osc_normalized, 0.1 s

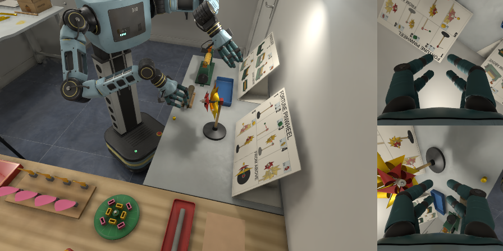R 526 -54 930, 47 47 -75, -71 -30 -64, 24, tips 19 -20 131, 19 20 131, -19 20 131, -19 -21 131. L 651 119 1112, 72 15 -68, -60 62 -51, 25, tips 19 21 131, 19 -20 131, -19 -21 131, -19 21 131. Base. Camera 998 -602 1535, -42 54 -73, 75 66 6

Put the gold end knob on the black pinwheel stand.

[-0.018, 0.004, -0.017, -0.025, -0.073, 0.090, 0.55, 0.000, 0.000, 0.000, 0.000, 0.000, 0.000, 0.000, 0.000, 0.000, 0.000, 0.000, 0.000, 0.000, 0.000, 0.000, 0.000, 0.000, 0.000, 0.56, 0.000, 0.000, 0.000, 0.000, 0.000, 0.000, 0.000, 0.000, 0.000, 0.000, 0.000, 0.000, 0.000, 0.000, 0.000]
